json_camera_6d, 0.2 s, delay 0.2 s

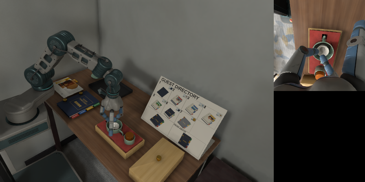R -140 153 1058, -12 82 56, 99 5 14, 12, tips 0 -15 157, 124 0 138, 0 16 157, -124 0 138. Base. Camera 1651, 7 -81 -59
{"arm": {"position": [-0.140, 0.153, 1.058], "rotation": [-0.081, -0.572, 0.816, 0.989, 0.055, 0.136], "gripper": 0.012, "thumb": [0.000, -0.015, 0.157], "index": [0.124, 0.000, 0.138], "middle": [0.000, 0.016, 0.157], "ring": [-0.124, 0.000, 0.138]}, "base": [0.000, 0.000, 0.000]}

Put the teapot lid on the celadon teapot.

{"arm": {"position": [-0.139, 0.145, 1.052], "rotation": [-0.081, -0.573, 0.816, 0.989, 0.056, 0.138], "gripper": 0.012, "thumb": [0.000, -0.015, 0.157], "index": [0.124, 0.000, 0.138], "middle": [0.000, 0.015, 0.157], "ring": [-0.123, 0.000, 0.139]}, "base": [0.000, 0.000, 0.000]}
